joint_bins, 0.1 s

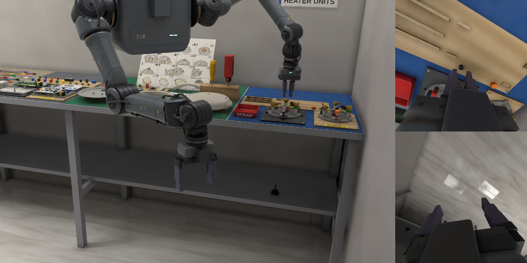R joints 30 -7 -11 69 0 -100 13, 587 -119 -3, 0 0 -100, 0 -100 0, 94. L joints 42 121 -92 108 -41 9 -130, 109 658 65, -1 0 -100, 51 86 -1, 21. Torso joints 536. Base. Camera 1499 -656 531, -81 48 -34, 50 86 2

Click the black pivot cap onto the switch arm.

128 128 128 128 128 128 128 255 128 123 123 124 133 126 128 58 128 128 128 128
